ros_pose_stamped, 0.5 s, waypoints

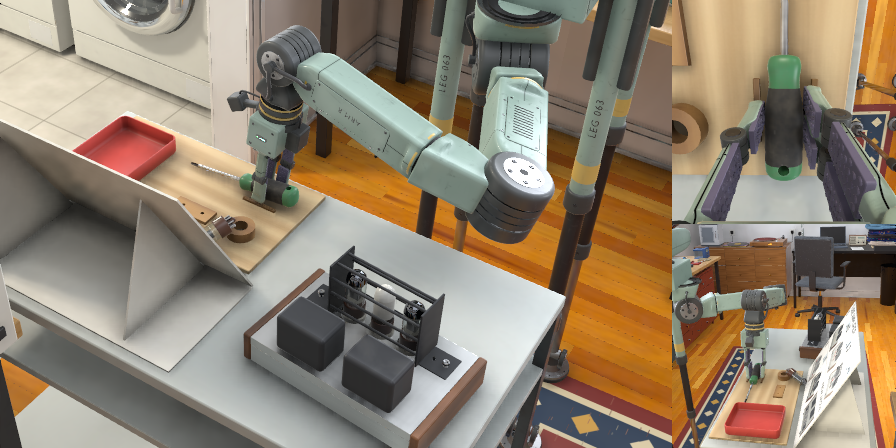R 535 -266 34, -1 -14 -99, -100 8 0, 32. Base. Camera 1632 356 1037, -69 -32 -65, -45 89 4
pose: {position: {x: 0.5349, y: -0.2661, z: 0.0344}, orientation: {x: 0.676, y: -0.733, z: 0.050, w: 0.052}}
gripper: {position: 0.0315}
base: {forward: 0.0000, left: 0.0000, turn_left: 0.000}

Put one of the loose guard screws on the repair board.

pose: {position: {x: 0.5348, y: -0.2660, z: 0.0409}, orientation: {x: 0.677, y: -0.733, z: 0.047, w: 0.053}}
gripper: {position: 0.0437}
base: {forward: 0.0000, left: 0.0002, turn_left: 0.000}
